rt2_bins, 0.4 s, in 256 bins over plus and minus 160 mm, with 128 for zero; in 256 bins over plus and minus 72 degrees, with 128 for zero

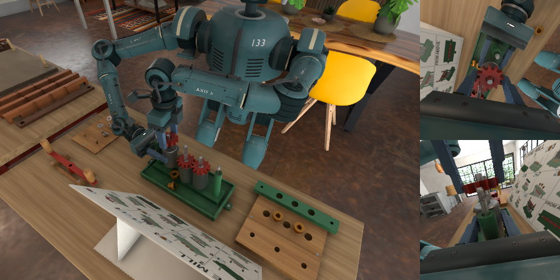R 440 -99 910, 16 99 -1, 99 -16 0, 47. L 440 -96 985, 1 0 -100, -100 0 -1, 56. Base. Camera 846 181 1475, -66 -24 -72, -38 92 5

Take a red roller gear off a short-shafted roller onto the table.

0 128 128 128 128 128 128 168 127 131 156 128 128 128 148 128 128 128
